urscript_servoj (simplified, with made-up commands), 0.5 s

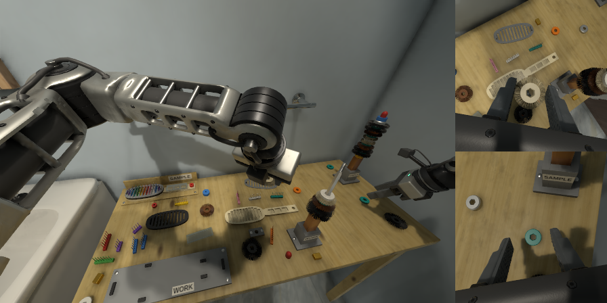R joints 92 52 -121 54 -41 50 -63, 587 -405 821, 35 36 -86, 71 -71 0, 52. L joints 103 20 -91 118 -107 81 78, 411 -18 984, 47 -18 -87, -37 -93 0, 40. Torso joints 356. Base. Camera 126 18 1246, 80 17 -58, 21 -98 0
right: servoj([1.6083, 0.9131, -2.1141, 0.9410, -0.7238, 0.8722, -1.1054])
right: rq_move(135)
left: servoj([1.7950, 0.3572, -1.5877, 2.0527, -1.8684, 1.4094, 1.3637])
left: rq_move(161)
set_torso([0.356])
set_base([0.000, 0.000, 0.0000])

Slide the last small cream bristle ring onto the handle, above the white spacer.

right: servoj([1.6105, 0.9145, -2.1155, 0.9465, -0.7257, 0.8692, -1.1036])
left: servoj([1.8674, 0.2291, -1.4260, 1.9440, -1.6733, 1.3801, 1.0350])
left: rq_move(167)
set_base([0.000, 0.000, 0.0002])
